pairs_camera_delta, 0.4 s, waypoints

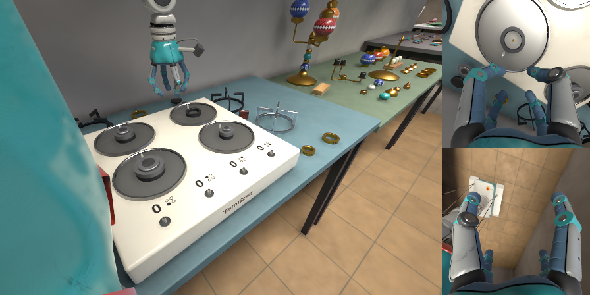R 407 140 -188, 1 78 62, 15 61 -78, 126, tips 0 -73 123, 72 0 123, 0 72 123, -72 0 123. L -141 -165 548, 0 80 61, 55 51 -66, 48, tips 0 31 123, 31 0 123, 0 -31 123, -31 0 123. Base. Head 52 38. Camera 343, 0 -79 -61

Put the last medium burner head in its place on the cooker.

R: position x=-2 y=+0 z=-1 | L: position x=-1 y=+0 z=-1 rotation rx=+0.0 ry=+0.1 rz=+0.1 grip=-1 thumb thumb_x=+0 thumb_y=+0 thumb_z=+0 index index_x=+0 index_y=+0 index_z=+0 middle middle_x=+0 middle_y=+0 middle_z=+0 ring ring_x=+0 ring_y=+0 ring_z=-1 | base forward=+18 left=+0 turn_left=+0.1 | head pan=-0.1 tilt=+0.0
